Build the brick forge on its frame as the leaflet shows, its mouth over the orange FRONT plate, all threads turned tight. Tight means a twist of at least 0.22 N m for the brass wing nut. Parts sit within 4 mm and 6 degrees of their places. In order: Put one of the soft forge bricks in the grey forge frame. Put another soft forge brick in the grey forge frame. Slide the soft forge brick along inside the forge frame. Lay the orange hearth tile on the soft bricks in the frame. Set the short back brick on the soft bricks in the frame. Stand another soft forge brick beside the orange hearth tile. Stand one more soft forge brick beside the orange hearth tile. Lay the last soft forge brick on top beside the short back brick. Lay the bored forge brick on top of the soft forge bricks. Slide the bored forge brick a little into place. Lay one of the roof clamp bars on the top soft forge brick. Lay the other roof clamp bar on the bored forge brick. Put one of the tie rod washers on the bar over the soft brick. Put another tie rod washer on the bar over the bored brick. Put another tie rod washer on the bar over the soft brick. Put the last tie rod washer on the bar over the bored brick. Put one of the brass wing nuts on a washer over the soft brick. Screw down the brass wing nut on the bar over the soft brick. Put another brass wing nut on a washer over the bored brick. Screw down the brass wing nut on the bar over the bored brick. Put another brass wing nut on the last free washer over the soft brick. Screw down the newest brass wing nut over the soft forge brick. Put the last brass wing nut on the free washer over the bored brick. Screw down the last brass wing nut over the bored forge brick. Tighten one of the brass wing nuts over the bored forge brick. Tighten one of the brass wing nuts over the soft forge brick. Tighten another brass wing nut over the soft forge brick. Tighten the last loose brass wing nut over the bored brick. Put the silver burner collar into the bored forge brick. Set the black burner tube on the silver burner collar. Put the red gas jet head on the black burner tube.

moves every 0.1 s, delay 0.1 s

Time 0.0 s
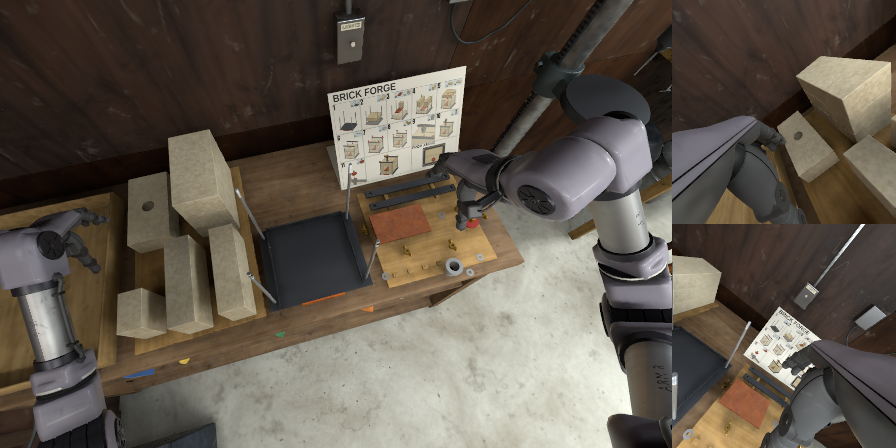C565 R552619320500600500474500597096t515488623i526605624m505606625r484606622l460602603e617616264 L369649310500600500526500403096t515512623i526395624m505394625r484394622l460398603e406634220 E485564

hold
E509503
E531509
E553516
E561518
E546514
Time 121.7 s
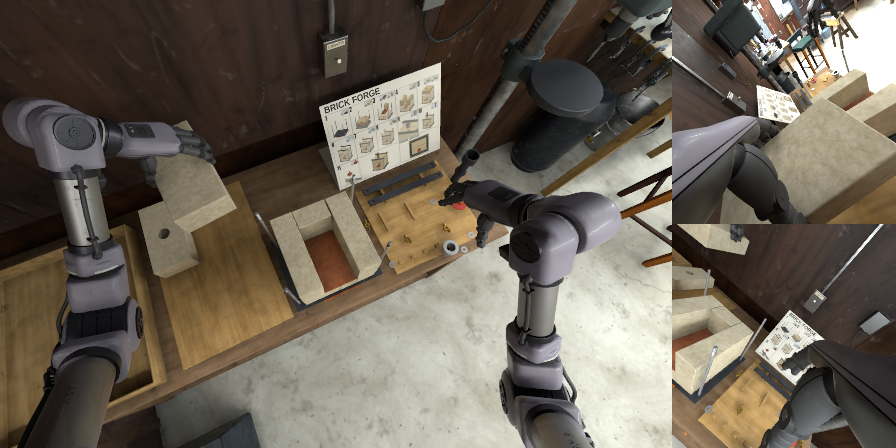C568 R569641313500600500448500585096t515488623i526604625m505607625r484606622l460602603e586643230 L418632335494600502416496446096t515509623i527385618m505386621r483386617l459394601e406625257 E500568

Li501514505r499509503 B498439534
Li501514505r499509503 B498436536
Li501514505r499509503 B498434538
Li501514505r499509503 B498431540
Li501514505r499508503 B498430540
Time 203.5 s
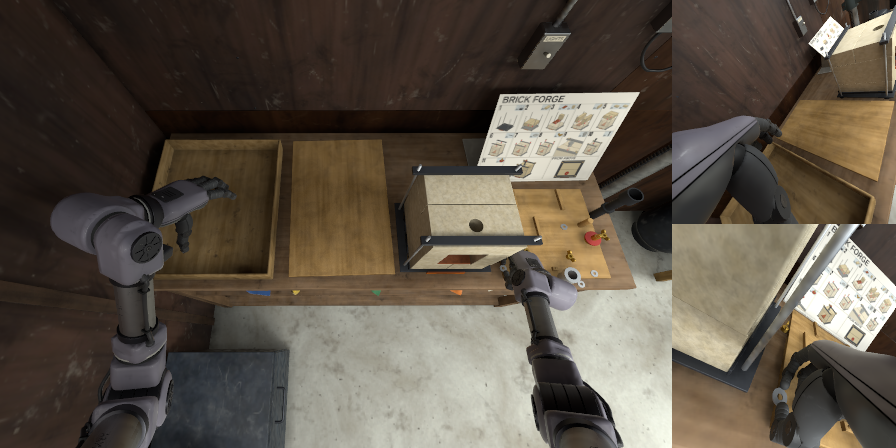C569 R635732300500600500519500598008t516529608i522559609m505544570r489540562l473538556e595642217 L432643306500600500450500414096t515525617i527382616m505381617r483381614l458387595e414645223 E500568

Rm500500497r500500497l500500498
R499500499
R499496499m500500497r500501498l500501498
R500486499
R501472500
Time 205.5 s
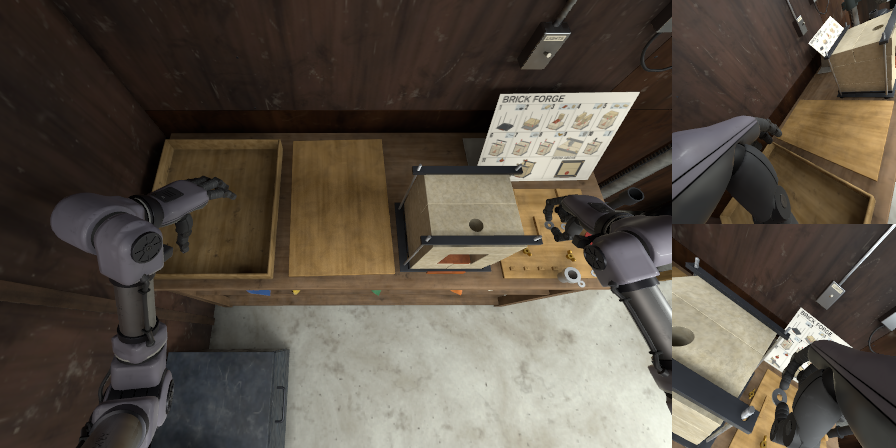C569 R625662313500600500502500600008t515529608i522559610m505545565r488542557l472540552e625618206 L432643306499600500450500414096t515525617i527382616m505381617r483381614l458387595e414645223 E500568

R464496543500482500500
R463496541500482500500
R462496538500482499500
R460495535500481499500
R458495530500481500500
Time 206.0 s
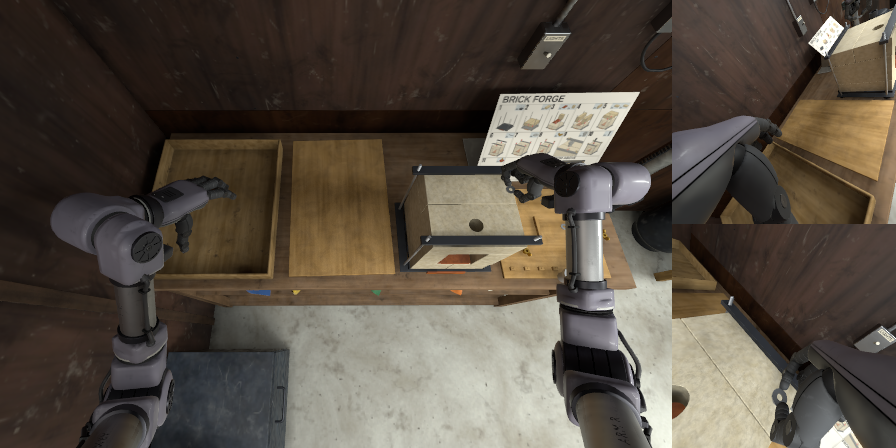C569 R605660336500600500468500595008t515529608i522559610m505545565r488542557l472540552e599632237 L432643306499600500450500414096t515525617i527382616m505381617r483381614l458387595e415645223 E500568

R457495526500481500500
R454495522500481500500
R454495518500481500500
R453496515500481500500
R453496513500481500500
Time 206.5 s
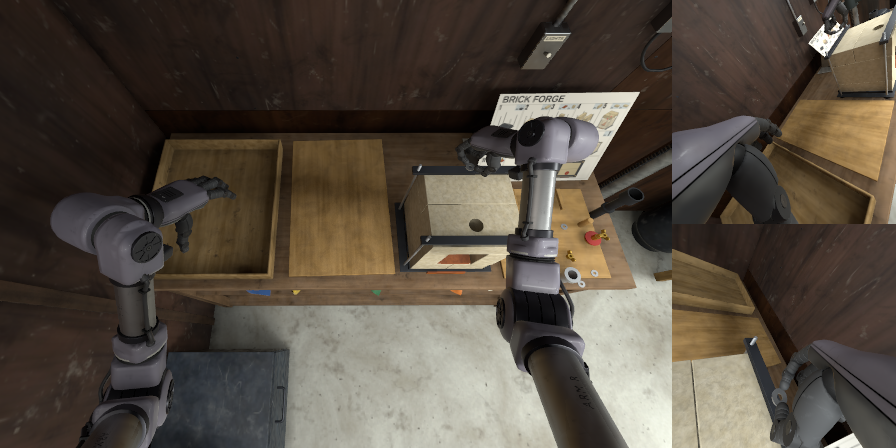C569 R581657349500600500436500577008t515529608i522559610m505545565r488542557l472540552e580629257 L432643306499600500450500414096t515525617i527382616m505381617r483381614l458387595e414645223 E500568

R453496512500482500500
R457498511500483500500
R468505507500487500500
R481511504500493500500
R492510502500497500500
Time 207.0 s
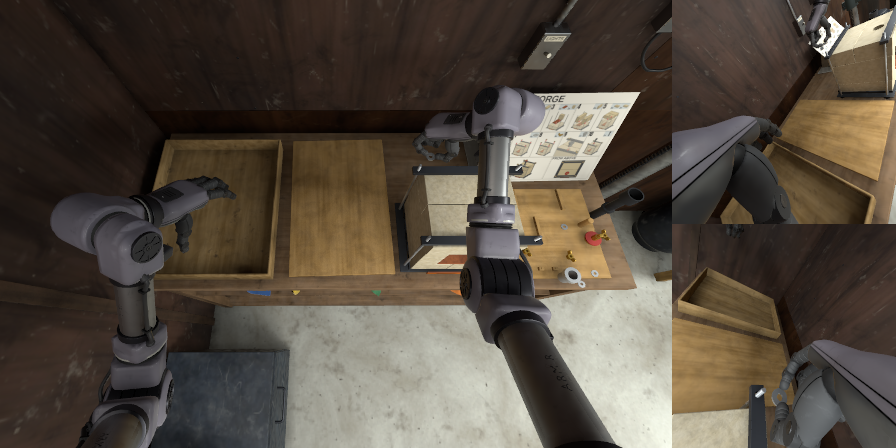C569 R558657355500600500415500552008t515529608i522559610m505545565r488542557l472540552e565622268 L432643306499600500450500414096t515525617i527382616m505381617r483381614l458387595e414645223 E500568

R497506501
hold
hold
hold
R498500496
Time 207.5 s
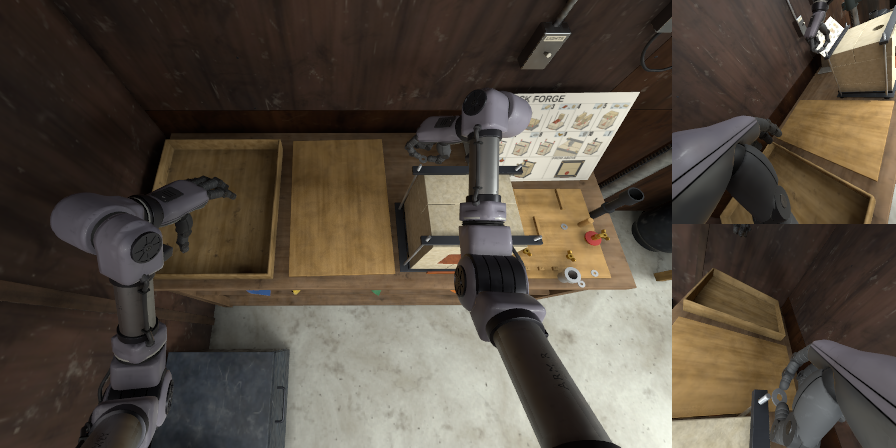C569 R555660356500600500413500550008t515529608i522559610m505545565r488542557l472540552e563622269 L432643306500600500450500414096t515525617i527382616m505381617r483381614l458387595e414645223 E500568

R496501491
R497502492
R499503496
R500502500
hold
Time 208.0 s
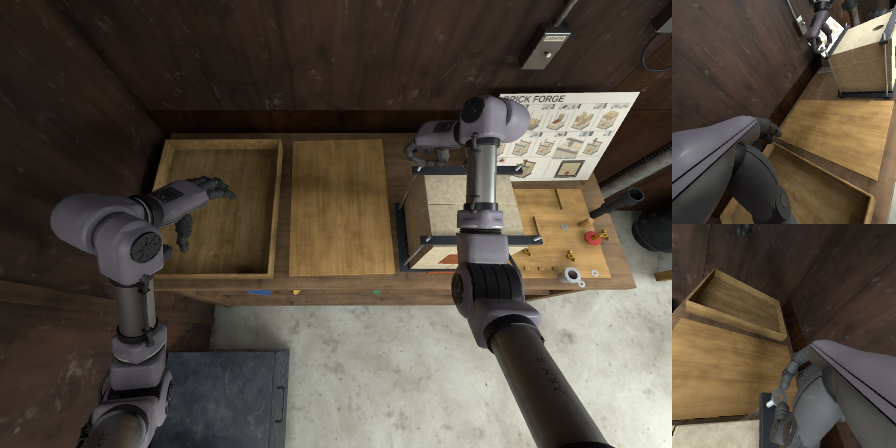C569 R554660353500600500413500550008t515529608i522559610m505545565r488542557l472540552e562625266 L432643306500600500450500414096t515525617i527382616m505381617r483381614l458387595e414645223 E500568

hold
hold
R500500500t502504499i500496497
R499501500
R499502500
R500503500
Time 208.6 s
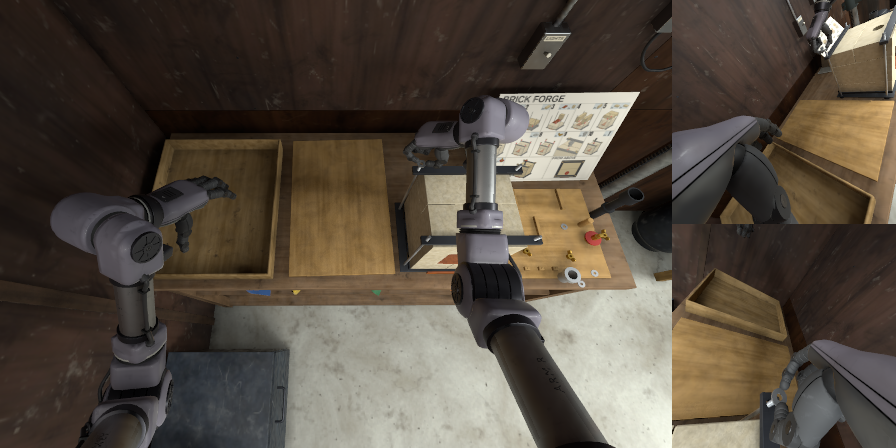C569 R554661353500600500413500550008t516529608i522559609m505545565r488542557l472540552e562625266 L432643306500600500450500414096t515525617i527382616m505381617r483381614l458387595e414645223 E500568

hold
R500502500
R500502500
R500502500
R500502500
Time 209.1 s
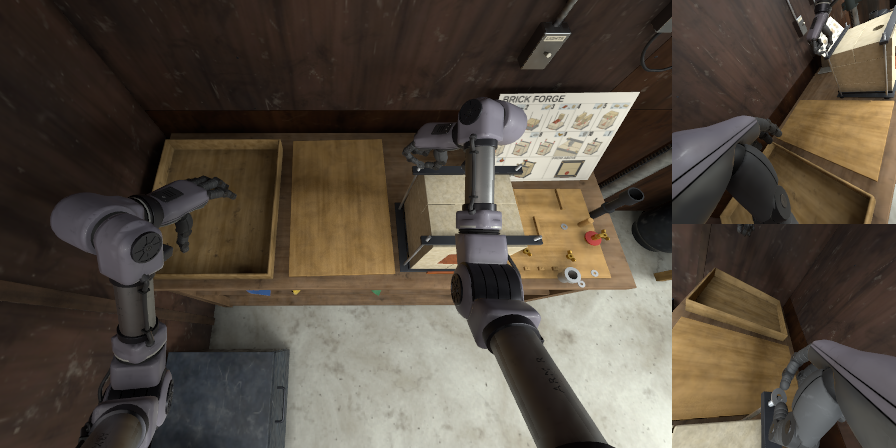C569 R554662353500600500413500550008t516528609i522559609m505545565r488542557l472540552e562625266 L432643306500600500450500414096t515525617i527382616m505381617r483381614l458387595e414645223 E500568

R500503500
R500505499
R500506499
R500500500
hold
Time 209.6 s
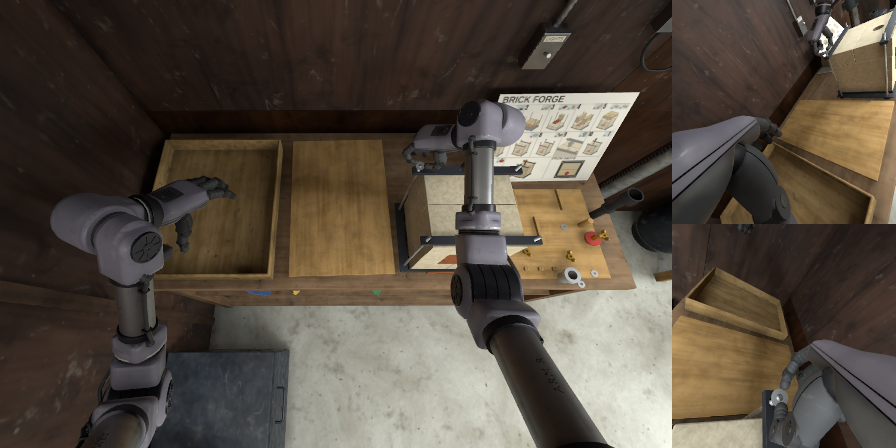C569 R554664353500600500413500550008t516528609i522559609m505545565r488542557l472540552e562625266 L432643306500600500450500414096t515525617i527382616m505381617r483381614l458387595e414645223 E500568

hold
hold
Rt500505498i500497499
hold
hold
hold
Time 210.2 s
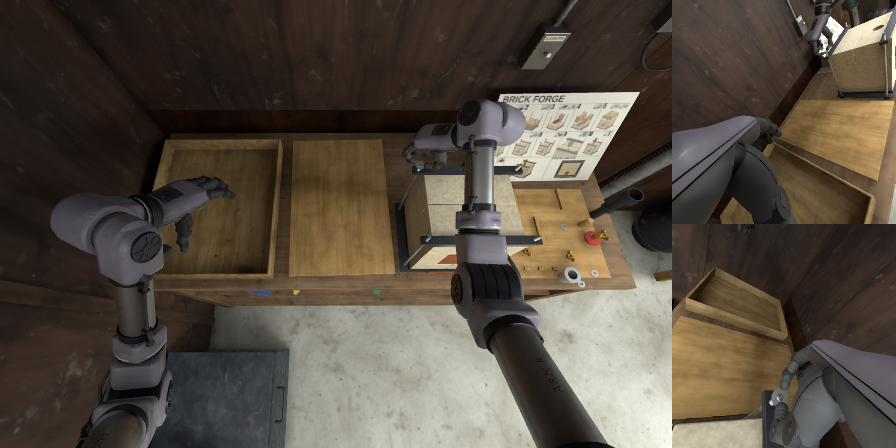C569 R554663353500600500413500550008t516529609i522559609m505545565r488542557l472540552e562625266 L432643306500600500450500414096t515525617i527382616m505381617r483381614l458387595e414645223 E500568

R500500500
R500503500
R500505500
R500506500
R500505500
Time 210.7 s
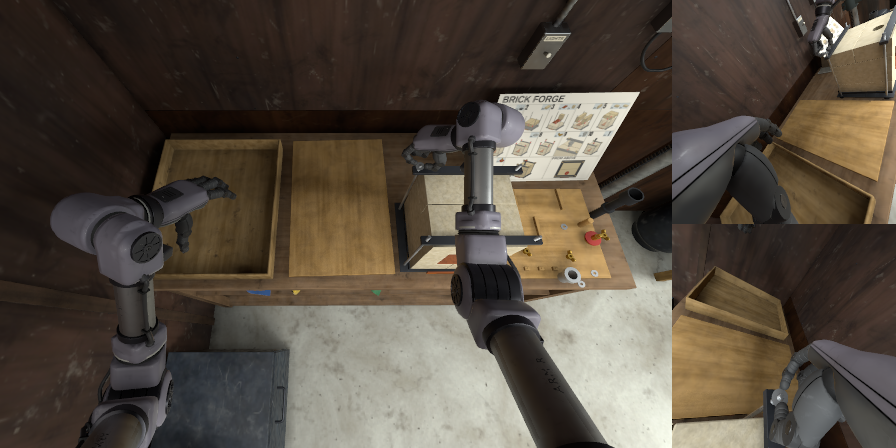C569 R554664353500600500413500550008t516529608i522559609m505545565r488542557l472540552e562625266 L432643306500600500450500414096t515525617i527382616m505381617r483381614l458387595e414645223 E500568

R500505500
hold
hold
hold
Rt501504498i500497499
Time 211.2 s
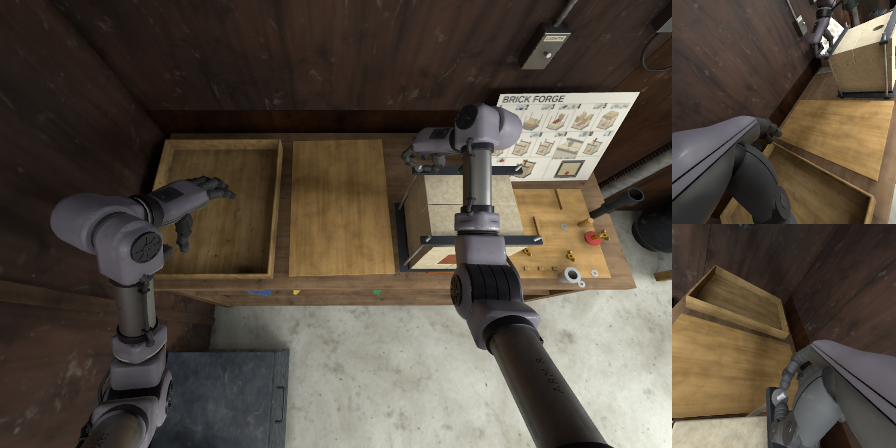C569 R554666353500600500413500550008t516529608i522559609m505545565r488542557l472540552e562626266 L432643306500600500450500414096t515525617i527382616m505381617r483381614l458387595e414645223 E500568

R500501500t500501500i500499500
R500500500t500499500i500501500
hold
R500499500t500498500i500502500
R500496500t500497500i501505500m500499504r500499503l500499503
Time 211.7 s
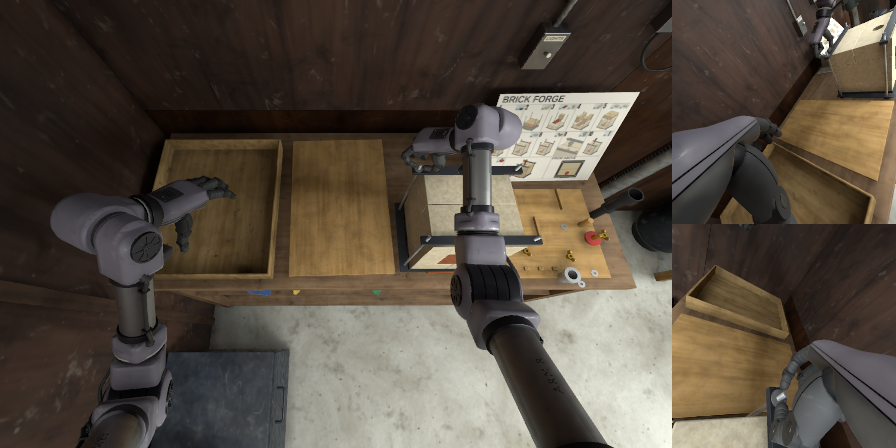C569 R554666353500600500413500550009t516528608i522560609m505545565r488542557l472540552e562626266 L432643306500600500450500414096t515525617i527382616m505381617r483381614l458387595e414645223 E500568

R500485500t500494500i501509500m500500506r500499505l500499505
R500474500m500499507r500498506l500498505
R500472500t500498500m500500505r500499505l500499504
R500476500m500499503r500499504l500499503
R500485500m500500502r500500503
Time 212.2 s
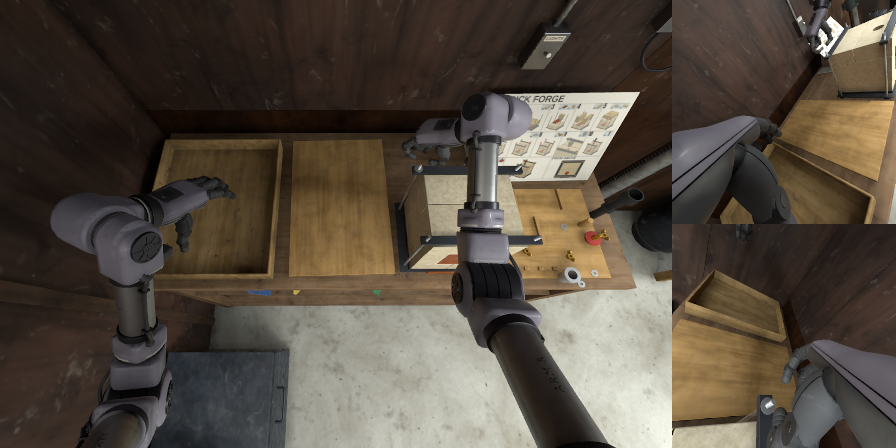C569 R554657353500600500413500550018t516523608i523569609m505544572r489540563l473538557e562625267 L432643306500600500450500414096t515525617i527382616m505381617r483381614l458387595e414645223 E500568

hold
Rl500500501
hold
hold
B503495499
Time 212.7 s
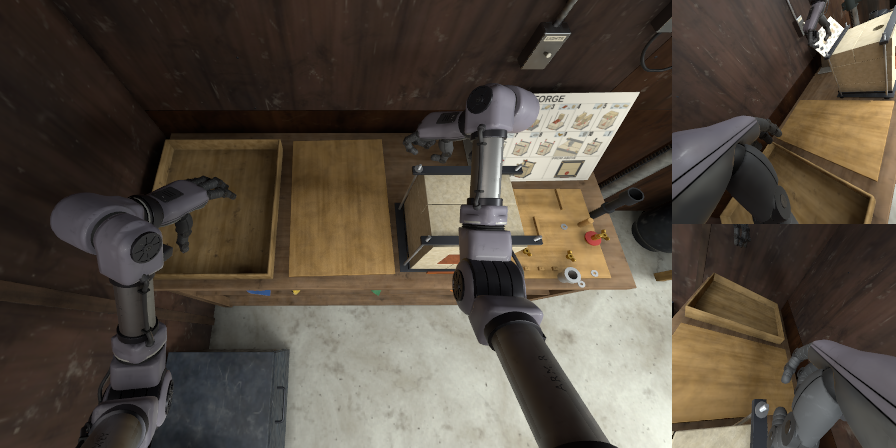C569 R554653353500600500413500550018t516523608i523569609m505544574r489540566l473537560e562624267 L432643306500600500450500414096t515525617i527382616m505381617r483381614l458387595e414645223 E500568

B507487496
B512478493
B517470491
B521462489
B524455486
